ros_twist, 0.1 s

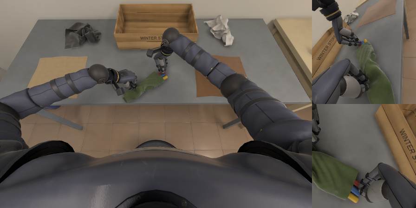R 569 -35 32, -31 -21 -93, 76 53 -37, 0, tips 15 41 124, 21 51 126, 4 49 125, -13 51 122, -27 53 109. L 462 129 27, 1 0 -100, -68 74 -1, 0, tips 14 -42 124, 21 -49 125, 4 -50 124, -13 -47 122, -28 -49 109. Base. Head 0 66. Camera 109 0 597, 41 0 -91, 0 -100 0

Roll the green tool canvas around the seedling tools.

right_twist: {linear: {x: 0.000, y: 0.000, z: 0.000}, angular: {x: 0.00, y: 0.00, z: 0.00}}
right_gripper: {position: 0.000}
right_thumb: {thumb_x: 0.000, thumb_y: 0.000, thumb_z: 0.000}
right_index: {index_x: 0.000, index_y: 0.000, index_z: 0.000}
right_middle: {middle_x: 0.000, middle_y: 0.000, middle_z: 0.000}
right_ring: {ring_x: 0.000, ring_y: 0.000, ring_z: 0.000}
right_little: {little_x: 0.000, little_y: 0.000, little_z: 0.000}
left_twist: {linear: {x: 0.000, y: 0.000, z: 0.000}, angular: {x: 0.00, y: 0.00, z: 0.00}}
left_gripper: {position: 0.000}
left_thumb: {thumb_x: 0.000, thumb_y: 0.000, thumb_z: 0.000}
left_index: {index_x: 0.000, index_y: 0.000, index_z: 0.000}
left_middle: {middle_x: 0.000, middle_y: 0.000, middle_z: 0.000}
left_ring: {ring_x: 0.000, ring_y: 0.000, ring_z: 0.000}
left_little: {little_x: 0.000, little_y: 0.000, little_z: 0.000}
cmd_vel: {linear: {x: 0.000, y: 0.000}, angular: {z: 0.00}}
head: {pan: 0.00, tilt: 0.00}
